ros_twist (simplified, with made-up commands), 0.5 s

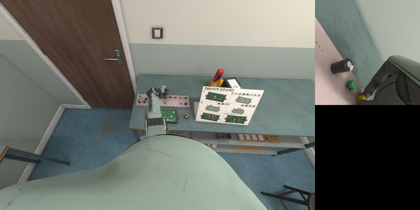R 770 101 33, 13 -48 -87, 99 15 6, 0, tips 20 43 149, 22 66 151, 8 52 82, -13 49 73. Base. Camera 98 16 936, 52 12 -84, 23 -97 0

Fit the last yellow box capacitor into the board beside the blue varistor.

twist: {linear: {x: -0.040, y: 0.005, z: 0.052}, angular: {x: 0.00, y: 0.00, z: -0.02}}
gripper: {position: 0.000}
thumb: {thumb_x: 0.000, thumb_y: 0.000, thumb_z: 0.000}
index: {index_x: 0.000, index_y: 0.000, index_z: 0.000}
middle: {middle_x: 0.000, middle_y: 0.000, middle_z: -0.009}
ring: {ring_x: 0.000, ring_y: 0.003, ring_z: -0.007}
cmd_vel: {linear: {x: 0.000, y: 0.000}, angular: {z: 0.000}}
